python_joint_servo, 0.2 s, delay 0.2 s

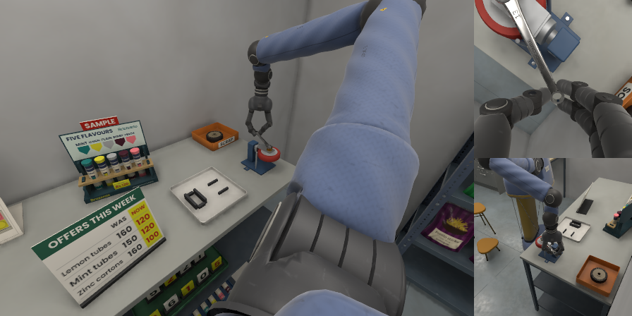R joints 13 118 -35 89 -70 31 66, 423 -927 131, 0 6 -100, 96 28 2, 7, tips 0 -13 175, 15 14 178, -15 18 179. Torso joints 596. Base. Head -62 34. Camera 95 -86 580, 39 -73 -56, -88 -47 0
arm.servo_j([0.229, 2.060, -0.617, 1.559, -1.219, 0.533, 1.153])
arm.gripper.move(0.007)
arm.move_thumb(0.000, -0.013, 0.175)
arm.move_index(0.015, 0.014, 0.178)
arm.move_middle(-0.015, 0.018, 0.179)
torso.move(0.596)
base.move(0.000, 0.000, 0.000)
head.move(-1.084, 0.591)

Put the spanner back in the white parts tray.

arm.servo_j([0.251, 2.062, -0.644, 1.548, -1.224, 0.524, 1.194])
arm.gripper.move(0.000)
arm.move_thumb(0.000, 0.003, 0.166)
arm.move_index(0.015, -0.005, 0.171)
arm.move_middle(-0.015, -0.002, 0.171)
head.move(-1.083, 0.591)
